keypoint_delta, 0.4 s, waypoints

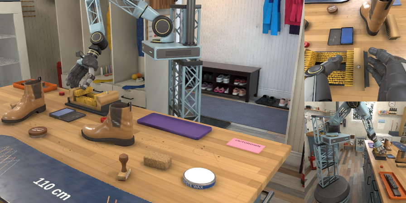R -393 421 1604, -35 77 -54, -78 8 62, 72, tips 0 -49 176, 30 46 178, 0 46 178, -30 47 178. Base. Camera 530, 0 31 95, 100 1 0

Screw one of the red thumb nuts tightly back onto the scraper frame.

R501446500497500504504499498t500501500i500500499m500500500r500501500 B500500500
